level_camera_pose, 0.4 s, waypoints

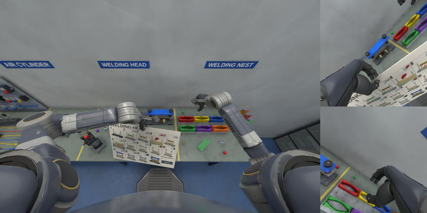R 252 578 411, 0 100 0, 1 0 100, 38, tips 15 20 124, 24 74 125, 6 73 125, -10 40 66, -22 39 60. L -95 559 253, -5 96 -27, -17 -28 -95, 9, tips 15 -36 124, 25 -60 126, 7 -61 125, -9 -41 58, -21 -40 52. Base. Head 0 54. Camera 822, 0 81 58, 100 0 0
R563645353500600500501500600038t500500500i500500500m500500500r500500500l500500500 L476640313495596473483472405009t500500500i500500500m500500500r500500500l500500500 B500500500 E500500

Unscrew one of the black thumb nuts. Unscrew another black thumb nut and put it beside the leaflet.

R563644353500600500500500600038l501500499 L476639313495596473483472405016t500506500i499498500m500498500r499500507l501501507
